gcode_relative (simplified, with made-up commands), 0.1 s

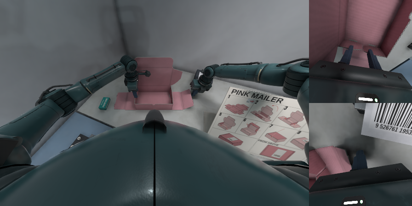R 545 -266 20, 8 14 -99, 2 -99 -13, 0. L 513 115 74, 3 -1 -100, -100 -2 -3, 44. Base. Head 0 56. Camera 98 0 570, 56 0 -83, 0 -100 0

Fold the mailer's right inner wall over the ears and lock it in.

T1 G91 G1 X-0.6 Y0.4 Z0.1 A0.0 B0.0 C0.0 S0.2
T2 G91 G1 X0.0 Y0.0 Z0.0 A0.0 B0.0 C0.0 S43.4
